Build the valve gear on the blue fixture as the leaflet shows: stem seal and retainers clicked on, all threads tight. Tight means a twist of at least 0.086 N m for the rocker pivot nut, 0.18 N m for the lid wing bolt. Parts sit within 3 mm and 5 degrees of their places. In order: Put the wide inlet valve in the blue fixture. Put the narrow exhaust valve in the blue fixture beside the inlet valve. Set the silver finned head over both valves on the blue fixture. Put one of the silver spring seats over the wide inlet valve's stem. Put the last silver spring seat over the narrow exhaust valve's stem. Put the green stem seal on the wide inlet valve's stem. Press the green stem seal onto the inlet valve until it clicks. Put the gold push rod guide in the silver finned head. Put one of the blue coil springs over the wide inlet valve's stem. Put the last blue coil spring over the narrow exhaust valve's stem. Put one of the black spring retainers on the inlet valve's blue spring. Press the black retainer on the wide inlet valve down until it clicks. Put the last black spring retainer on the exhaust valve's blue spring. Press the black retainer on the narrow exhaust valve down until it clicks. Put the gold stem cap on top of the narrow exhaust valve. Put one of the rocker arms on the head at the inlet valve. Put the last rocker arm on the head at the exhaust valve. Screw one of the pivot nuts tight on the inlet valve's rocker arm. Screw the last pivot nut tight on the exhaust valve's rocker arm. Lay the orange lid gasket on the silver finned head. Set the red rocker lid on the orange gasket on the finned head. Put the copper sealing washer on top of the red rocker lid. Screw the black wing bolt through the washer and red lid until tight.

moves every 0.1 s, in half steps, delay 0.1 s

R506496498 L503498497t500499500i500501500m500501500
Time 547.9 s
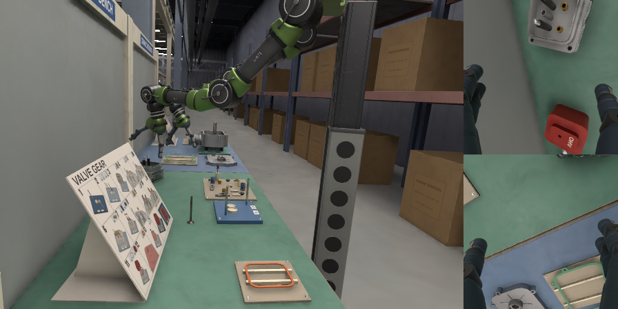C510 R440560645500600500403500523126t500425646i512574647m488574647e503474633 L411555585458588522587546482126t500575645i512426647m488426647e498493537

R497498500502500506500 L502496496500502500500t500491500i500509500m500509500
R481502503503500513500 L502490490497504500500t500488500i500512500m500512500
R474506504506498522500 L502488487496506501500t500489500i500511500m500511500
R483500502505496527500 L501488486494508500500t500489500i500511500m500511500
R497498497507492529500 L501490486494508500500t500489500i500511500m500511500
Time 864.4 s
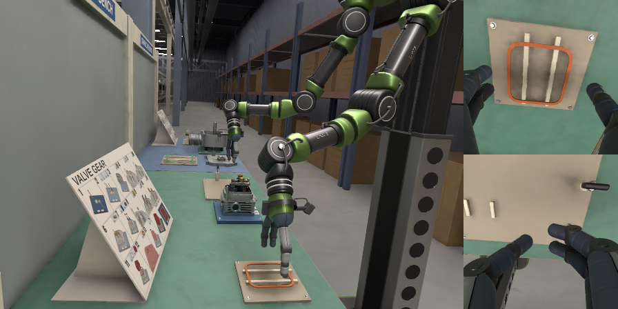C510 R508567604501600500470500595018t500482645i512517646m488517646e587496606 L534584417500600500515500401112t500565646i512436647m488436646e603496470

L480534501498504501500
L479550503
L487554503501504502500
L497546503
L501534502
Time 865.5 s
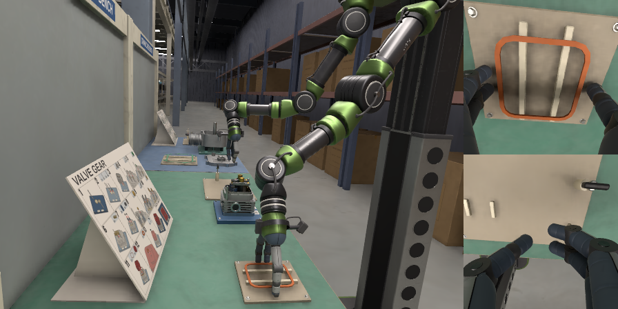C510 R508567604501600500470500595018t500482645i512517646m488517646e587496606 L531596417500600500513500401112t500565646i512436647m488436646e591487464

hold
R503498500 L504494502
hold
hold
hold
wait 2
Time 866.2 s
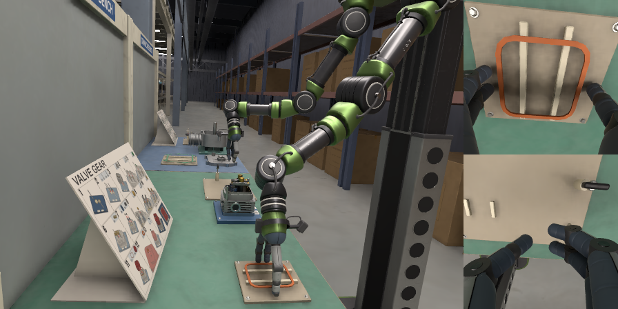C510 R508567604501600500470500595018t500482645i512517646m488517646e587496606 L531596417500600500513500401112t500565646i512436647m488436646e592488465

Lt500496500i500504500m500505500
hold
Li500504500m500505500
Lt500496500i500504500m500505500
Li500505500m500506500
Lt500496500m500506500
Lt500496500i500505500m500506500
Lt500501500i500505500m500500501
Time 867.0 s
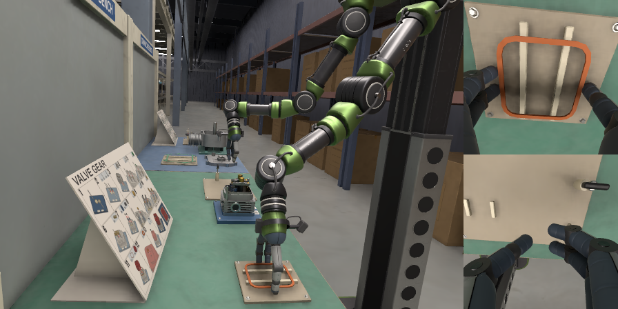C510 R508567604501600500470500595018t500482645i512517646m488517646e587496606 L531596417500600500513500401097t500558646i512444647m488445646e592488465

L503496500t500501500i500501500m500501501
Lt500496500i500501500m500504500
Lt500493500i500502500m500505500
hold
Lt500495501i500503501m500505501
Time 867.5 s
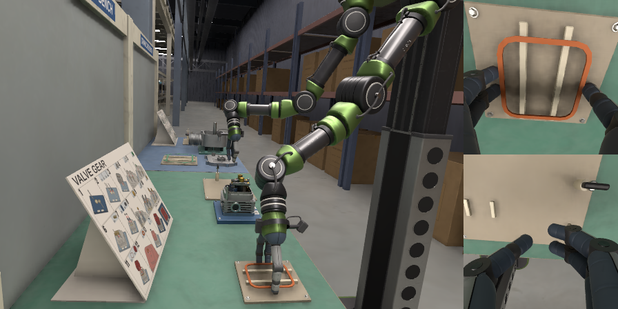C510 R508567604501600500470500595018t500482645i512517646m488517646e587496606 L531596417500600500513500401096t500558645i512445646m488446646e592488465

hold
L503492500
L503484500
L504472502
L504458502
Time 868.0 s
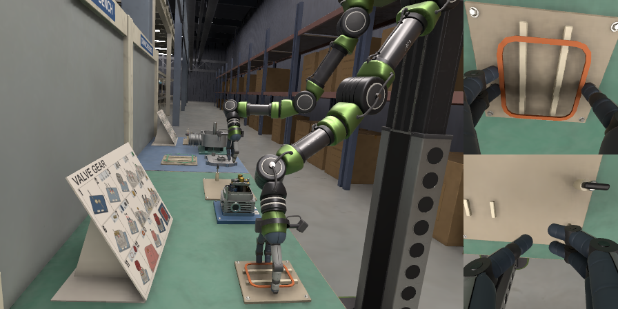C510 R508567604501600500470500595018t500482645i512517646m488517646e587496606 L531595417500600500513500401096t500558646i512445647m488445647e593488465

L504456502
hold
hold
hold
hold
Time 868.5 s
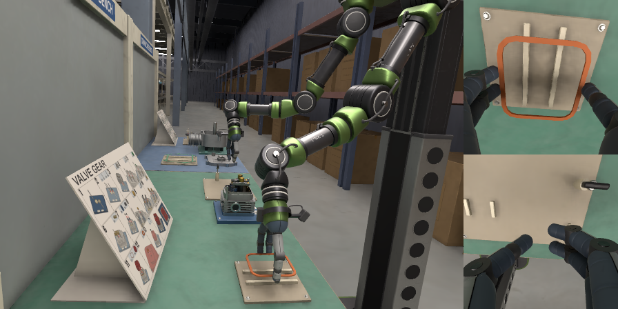C510 R508567604500600500470500595018t500482645i512517646m488517646e587496606 L531588417499600500513500401096t500558646i512445647m488445647e599493468

hold
hold
L500478527
L493458556
L486438597
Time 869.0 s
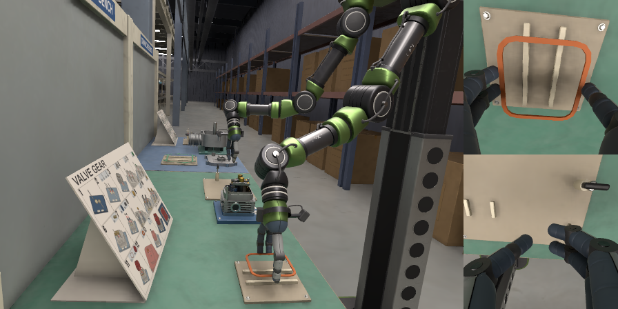C510 R508567604501600500470500595018t500482645i512517646m488517646e587496606 L531588417500600500513500401096t500558646i512445647m488445647e599493468

L482430628
L479428649
L477430659
L476432661
L475436663502502499500
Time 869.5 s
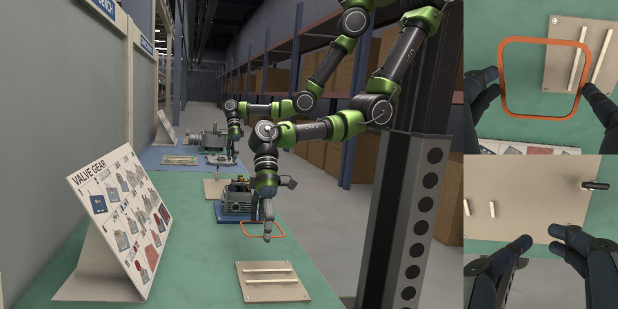C510 R508567604501600500470500595018t500482645i512517646m488517646e587496606 L527575442499600499513499401096t500558646i512445647m488446647e607499480

L475440663
L475442663
L475444666
L476448667
L475454668502500499500
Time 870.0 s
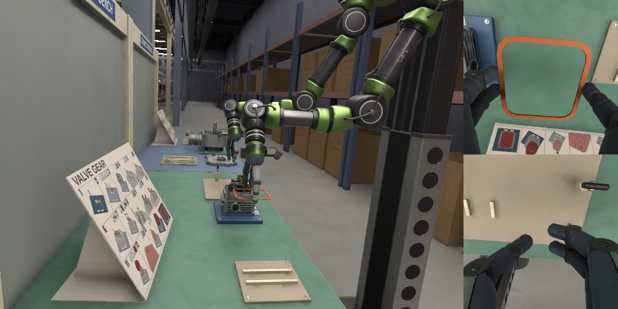C510 R508567604501600500470500595018t500482645i512517646m488517646e587496606 L521563475500600499512499401096t500558646i512445647m488446647e606499490

L473462670
L473476667
L475494660
L483518626
L490536586
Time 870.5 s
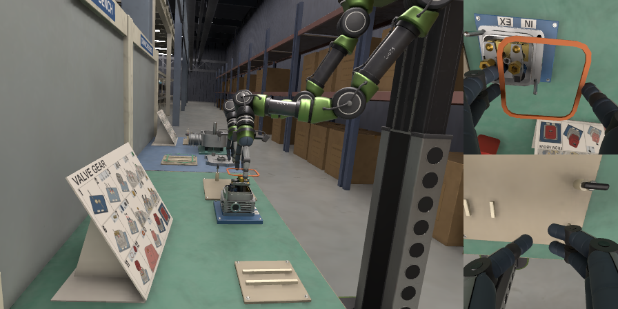C510 R508567604501600500470500595018t500482645i512517646m488517646e587496606 L515556509500600499512499401096t500558646i512445647m488446647e596493503

L496532544
L500518516
hold
hold
hold
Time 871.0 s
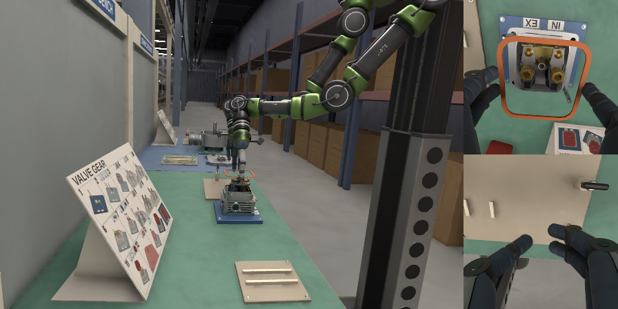C510 R508567604501600500470500595018t500482645i512517646m488517646e587496606 L513561521500600500512499401096t500558646i512445647m488446647e591489509

hold
hold
hold
L500500497
hold
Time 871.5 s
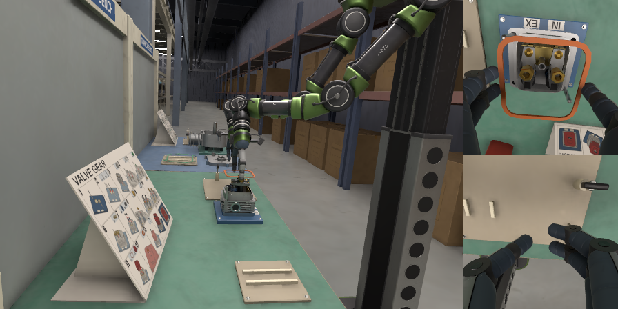C510 R508567604501600500470500595018t500482645i512517646m488517646e587496606 L513561521500600500512500401096t500558646i512445647m488446647e591489508

L502500496
hold
hold
L504508499502502499500
L504516499
L503524500
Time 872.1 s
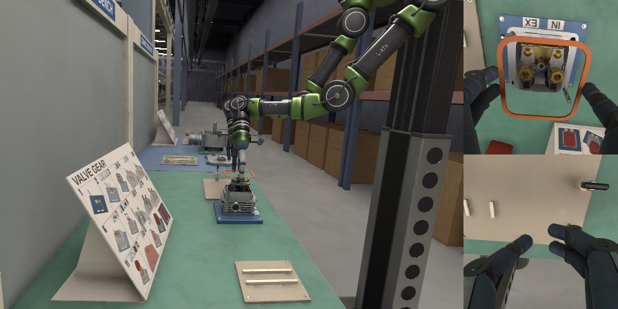C510 R508567604501600500470500595018t500482645i512517646m488517646e587496606 L513562521500600500512500401096t500558646i512445647m488446647e591489508

L502526499
L502536499
L503544497
L503550497
L503548497
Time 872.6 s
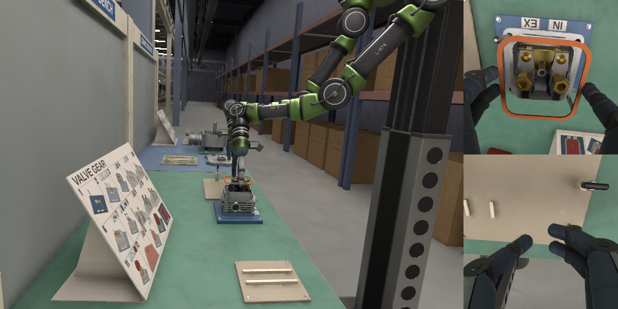C510 R508567604501600500470500595018t500482645i512517646m488517646e587496606 L513568521501600500511500401096t500558646i512445647m488446647e589487509

L502542499
L504532499
L502518499
hold
L503500497
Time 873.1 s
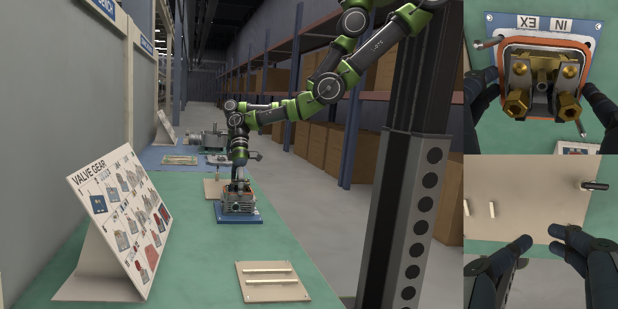C510 R508567604501600500470500595018t500482645i512517646m488517646e587496606 L513577521501600500511500401096t500558646i512445647m488446647e584483511

hold
hold
hold
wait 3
L506498498
hold
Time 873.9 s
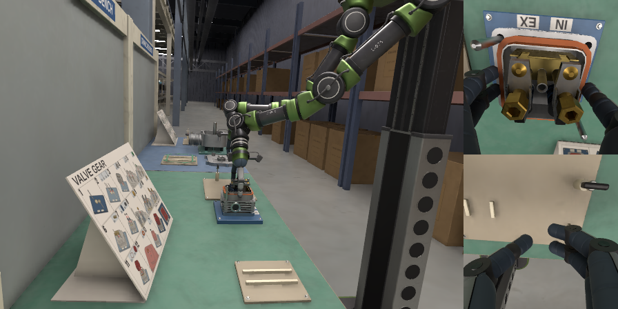C510 R508567604501600500470500595018t500482645i512517646m488517646e587496606 L513577521501600500511500401096t500558646i512445647m488445647e584483511

hold
L503498497
hold
Lt500496501i500502500m500504500
Lt500499500i500501500m500501500
Lt500501500i500499500m500499500
Lt500502500i500498500m500498500
Lt500503500i500496500m500497500
Lt500505500i500495500m500496500
Lt500505500i500494500m500493500
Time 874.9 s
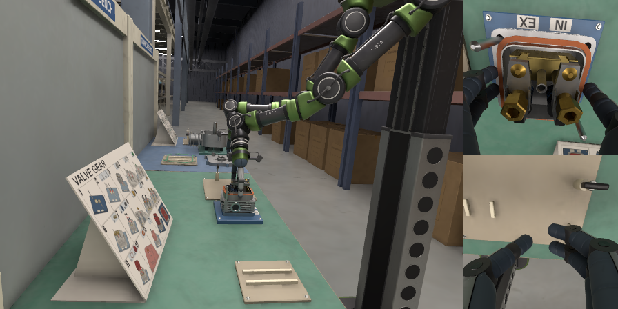C510 R508567604501600500470500595018t500482645i512517646m488517646e587496606 L513577521501600500511500401100t500560646i512443647m488443647e584483511

hold
hold
hold
L504494499
L503480497
L503460497
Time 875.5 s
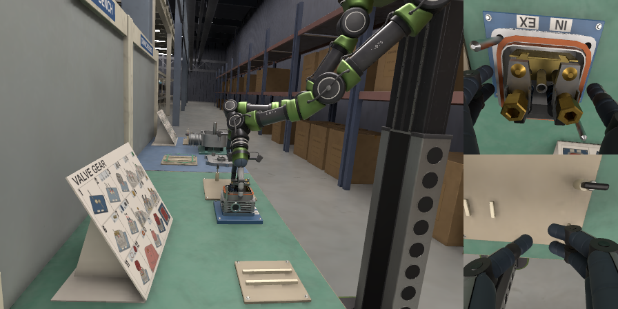C510 R508567604501600500470500595018t500482645i512517646m488517646e587496606 L513577521501600500511500401111t500565646i512437647m488437647e584483511

L503438497
L506428498
L504442499
hold
hold
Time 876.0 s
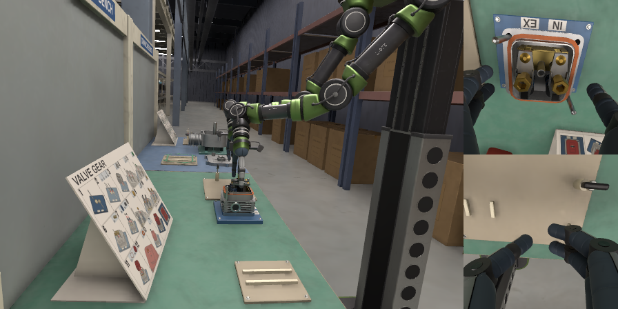C510 R508567604501600500470500595018t500482645i512517646m488517646e587496606 L513566521501600501511500401111t500565646i512437647m488437647e590488509

hold
hold
L503498497
L506494495
L517478483500496503500
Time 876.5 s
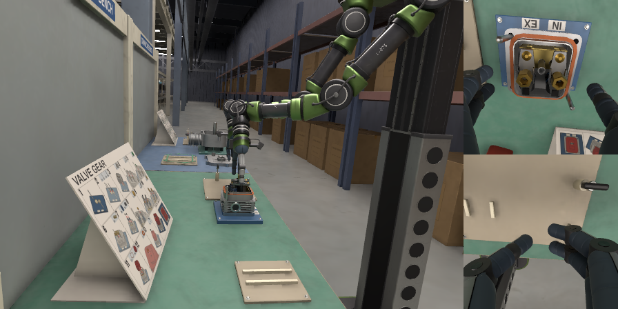C510 R508567604501600500470500595018t500482645i512517646m488517646e587496606 L513565521501600500511500401111t500565646i512437647m488437647e590488509

L532458467500492506500
L559448437501482513500
L585446412500476518500
L605454392500470524500
L614460384500468527500
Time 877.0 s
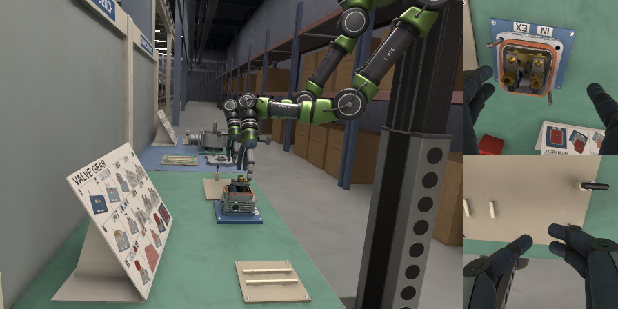C510 R508567604501600500470500595018t500482645i512517646m488517646e587496606 L521558513495600500518501402111t500565646i512437647m488437647e603497502

L617468379500466527500
L617474379498466523500
L616480377499466517500
L614484379498466510500
L611490381500466503500
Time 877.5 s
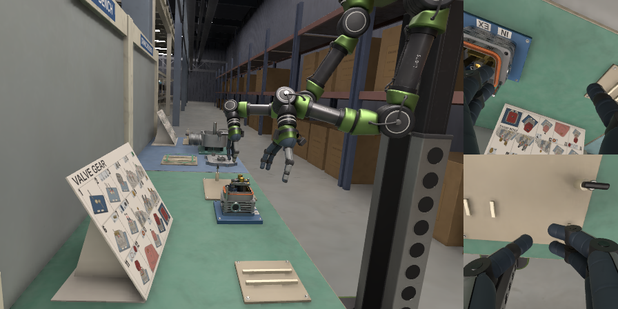C510 R508567604501600500470500595018t500482645i512517646m488517646e587496606 L543551489478598497540506408111t500565646i512437647m488437647e633506491

L607496388500468497500
L588504407502474496500
L569512429502480496500
L541512459
hold
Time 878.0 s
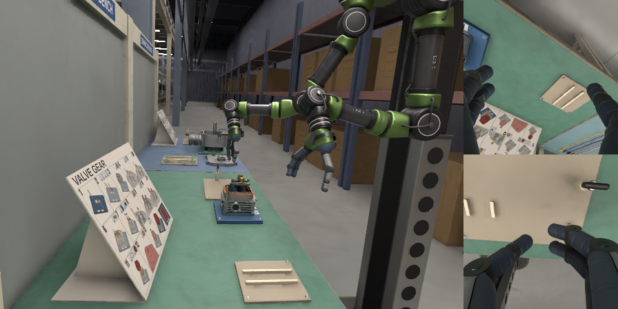C510 R508567604500600500470500595018t500482645i512517646m488517646e586496606 L563551468478597494558508419111t500565646i512437647m488437647e651506490

L508502493
hold
hold
hold
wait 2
L501500502
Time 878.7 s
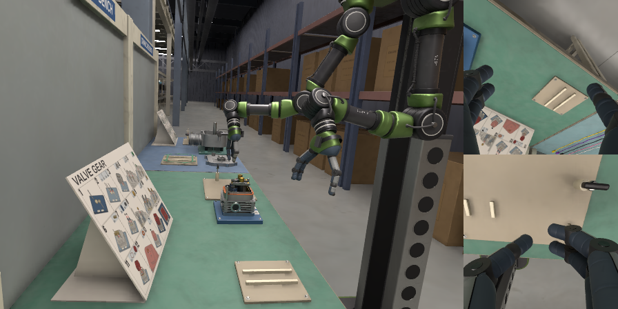C510 R508567604500600500470500595018t500482645i512517646m488517646e586496606 L566552465480598494559507420111t500565646i512437647m488437647e652506490

hold
hold
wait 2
B505498504
B514495511
B524490519
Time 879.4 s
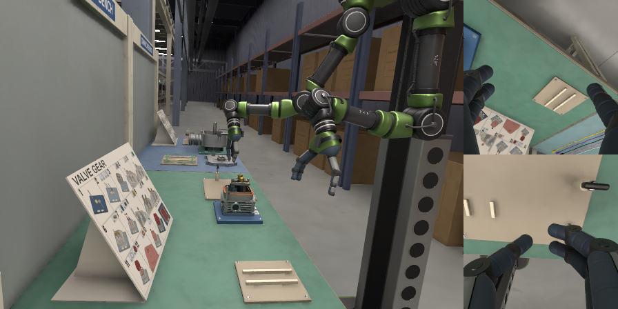C510 R507567604500600500470500595018t500482645i512517646m488517646e586496606 L566552465479598493560507420111t500565646i512437647m488437647e652506490

R493504501500500500500 B534487526
B543484532
R494504502 B550482538
B554480542
B557479544
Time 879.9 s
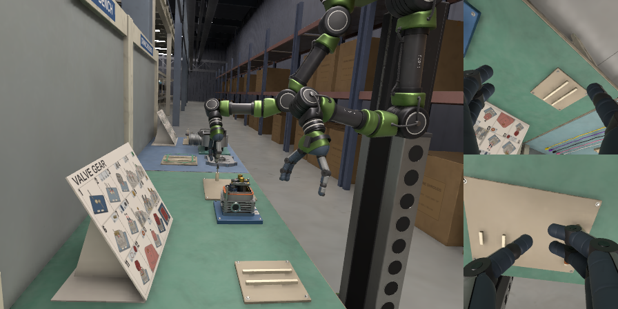C510 R484567594500600500461500592018t500482645i512517646m488517646e561496603 L555552461480598491567507426111t500565646i512437647m488437647e639506494

B558479545
B557479544
B555480542
B550481539
B544484534
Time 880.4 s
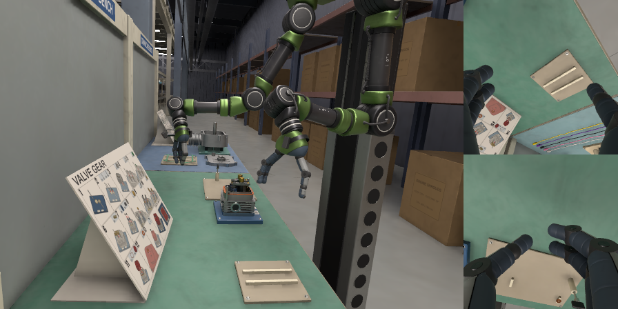C510 R448567572500600500447500585018t500482645i512517646m488517646e524496594 L539552452482598489578507437111t500565646i512437647m488437647e617506498

B535487528
L507498499 B526490520
B515494512
hold
hold
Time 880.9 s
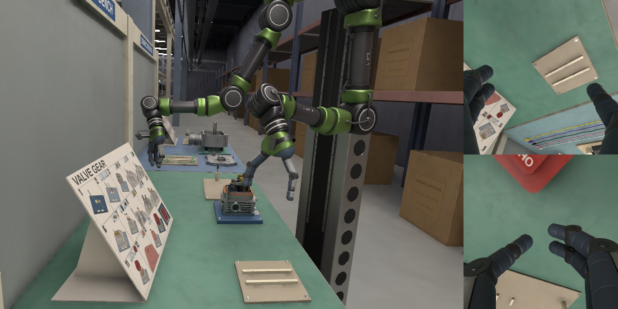C510 R429567557500600500440500580018t500482645i512517646m488517646e503497586 L530552446483598487583507445111t500565646i512437647m488437647e604506499

hold
hold
hold
hold
hold
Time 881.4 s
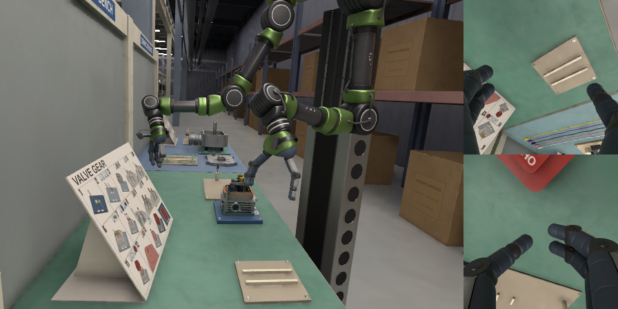C510 R430566557500600500440500580018t500482645i512517646m488517646e503496585 L531552446483598487583507445111t500565646i512437647m488437647e604506498

hold
hold
R502494499498482501500t500498500i500502500m500502500
R495494494498462504500t500490500i500511500m500511500
R489496491499440508500t500482500i500519500m500519500
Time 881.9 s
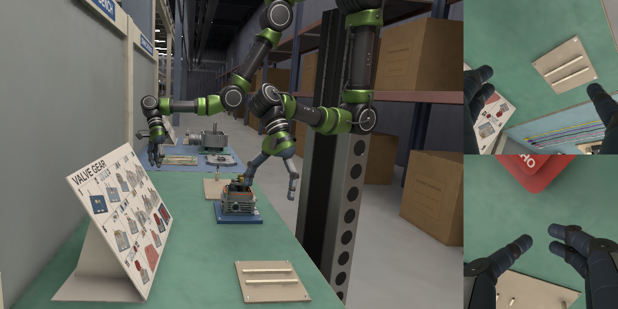C510 R429567557500600500438500579019t500481645i512517646m488517646e503496585 L531552446483598487583507445111t500565646i512437647m488437647e604506499

R488500489500428516500t500476500i500525500m500525500
R489500491500424524500t500473500i500527500m500527500
R492500491498424531500t500473500i500528500m500528500
R495502491501424531500t500475500i500526500m500525500
R494502490504422529500t500483499m500518499
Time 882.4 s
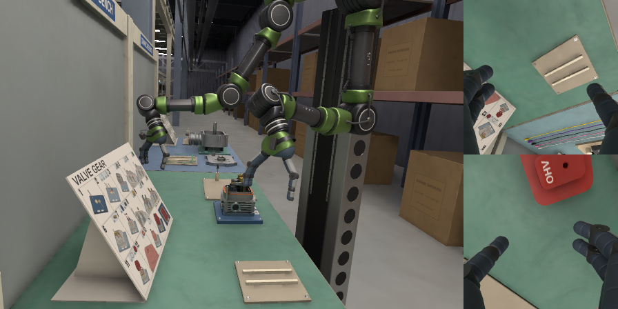C510 R426567555488599497410491542085t500448646i512551647m488550647e501495583 L530552446483598487583507445111t500565646i512437647m488437647e604506498

R489504488510420521500
R487504488515420514500
R484504488518420508500m500501500
R484504488518418505500
R484504488518418503500
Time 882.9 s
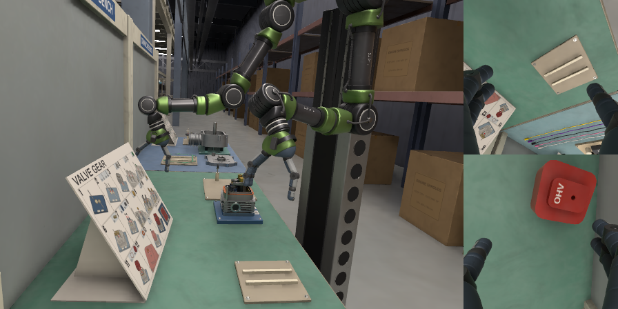C510 R424568553477597492404476487119t500431645i512567647m488568646e501495579 L531552446483598487583507445111t500565646i512437647m488437647e604506498

R487504488520418501500
R487504488520418499500
R488504489520418496500
R485504489519418494500
R485504489519418491500
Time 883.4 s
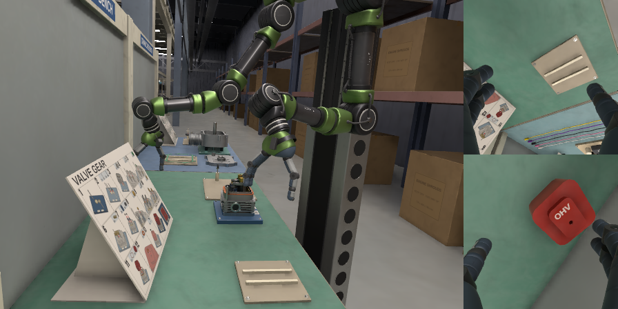C510 R420569550481598492428481433119t500431645i512568647m488568646e496491574 L531552446483598487583507445111t500565646i512437647m488437647e604506499

R484504488518420490500
R485506489516420488500
R485506489514420485500
R485506489512418487500
R487506488508418488500
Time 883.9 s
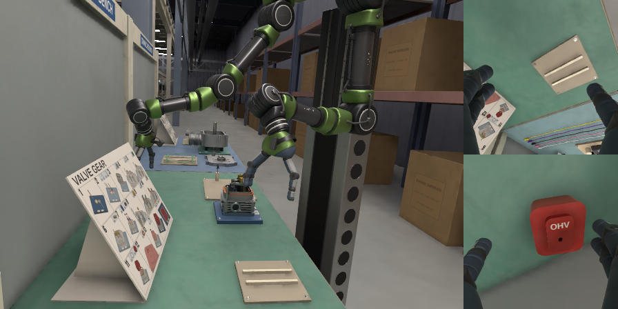C510 R417571548492600497477495403119t500431645i512568647m488568646e491486568 L531552446483598487583507445111t500565646i512437647m488437647e604506499

R487506488508416491500
R485506489505416493500
R486506491503416497500
R486506491500416500500
R488508489500416500500
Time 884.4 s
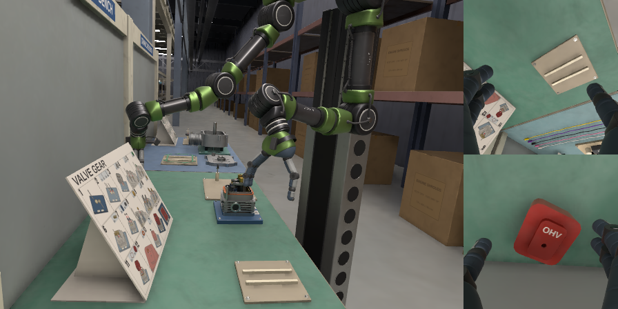C510 R413572545501600500535500406119t500431645i512568647m488568646e492485566 L531552446483598487583507445111t500565646i512437647m488437647e604506499

R488508489500416500500
R485508489500416503500
R485510489498418501500
R486512491498420501500
R488512492498430501500
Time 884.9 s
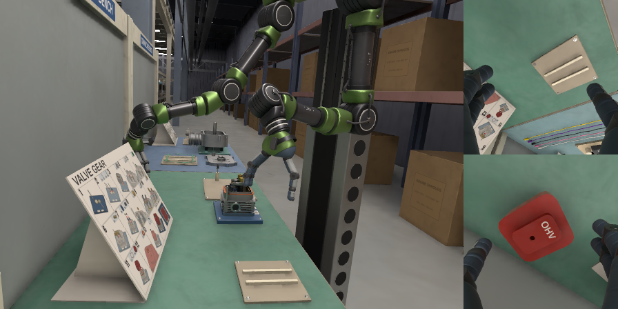C510 R410574543501600501582499443119t500431645i512568647m488568646e498491569 L531552446483598487583507445111t500565646i512437647m488437647e604506499

R490510495500444503500
R495506497500466503500
hold
hold
hold
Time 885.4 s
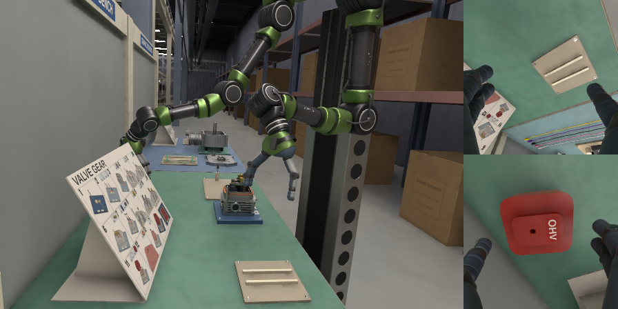C510 R408576541500600501597500476119t500431645i512568647m488568646e499492571 L531552446483598487583507445111t500565646i512437647m488437647e604506499

hold
hold
hold
R504498499
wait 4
R498522504499500498500
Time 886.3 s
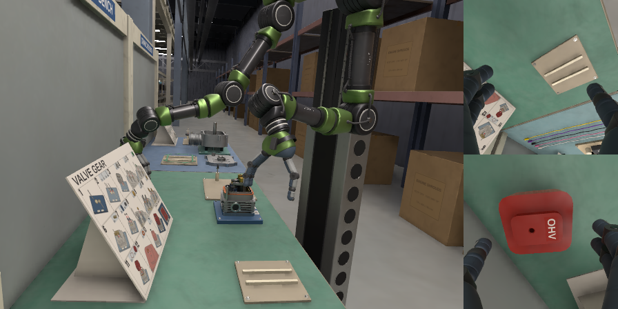C510 R408576541500600501597500476119t500431645i512568647m488568646e500492571 L531552446483598487583507445111t500565646i512437647m488437647e604506499

R494544508
R494564508
R497564505498500501500
R501554502
R503538500
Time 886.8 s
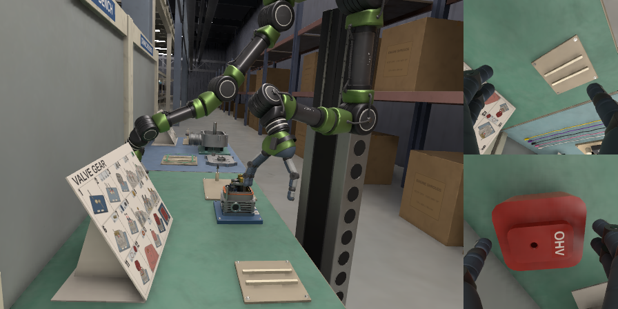C510 R407586542501600500597499476119t500431645i512568647m488568646e493488569 L531552446483598487583507445111t500565646i512437647m488437647e604506499

R503520500
hold
R504500502
hold
hold
hold
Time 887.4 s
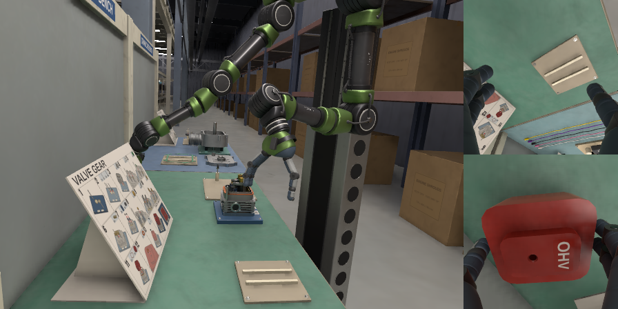C510 R407590542500600500597500476119t500431645i512568647m488568646e488483567 L531552446483598487583507445111t500565646i512437647m488437647e604506499

hold
R504496502
hold
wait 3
R501496502t500506500i500496499m500495500
hold
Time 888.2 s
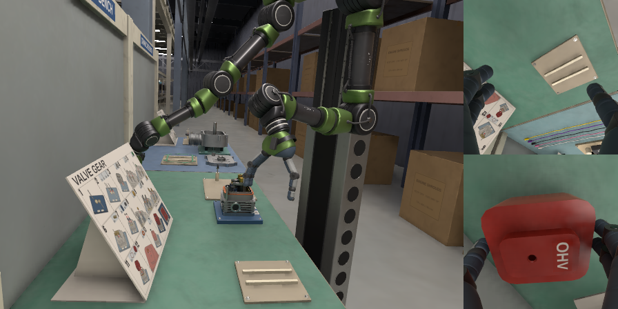C510 R408590542500600500597500476119t500431645i512568647m488568646e488483567 L531552446483598487583507445111t500565646i512437647m488437647e604506499

Rt500506500i500496500m500495500
Rt500505500i500495500m500495500
Rt500506500i500494500m500495500
Rt500506500m500495500
Rt500506500i500495500m500495500
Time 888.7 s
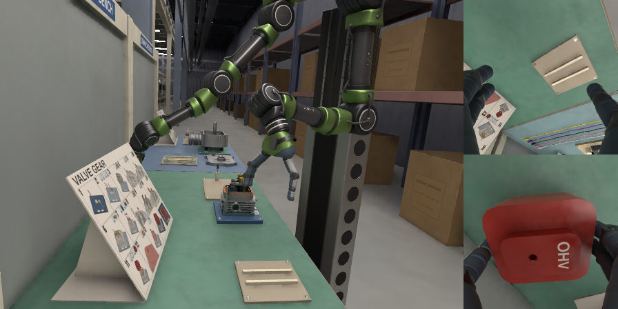C510 R407590542500600500597500476102t500440645i512560646m488560647e488483567 L531552446483598487583507445111t500565646i512437647m488437647e604506499

Rt500505501i500496501m500497501
Rt500514501i500489501m500490501
Rt500523501i500482502m500483502
Rt500525500i500480501m500480501
Rt500525500i500478501m500479501
R504492502
R504484502
R503470500
R503456500
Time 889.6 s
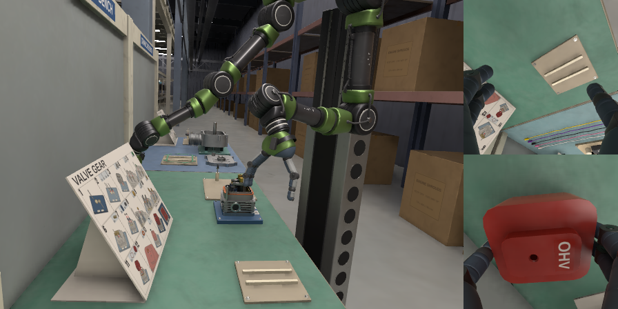C510 R407590542500600500597500476097t500444645i512558647m488558647e489484567 L531552446483598487583507445111t500565646i512437647m488437647e604506499

R503454500
R504466502
hold
hold
hold
